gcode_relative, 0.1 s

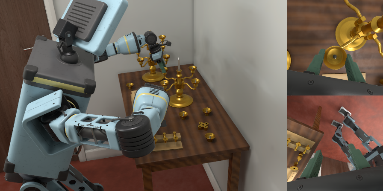R 333 -146 253, -25 20 -95, -72 -70 4, 60. L 563 562 177, 32 -10 -94, -26 -97 2, 45. Base. Camera 248 -1234 1055, 9 86 -50, 99 -14 -8

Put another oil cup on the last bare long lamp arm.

T2 G91 G1 X-0.4 Y-0.2 Z-0.5 A0.2 B0.1 C0.1 S59.3
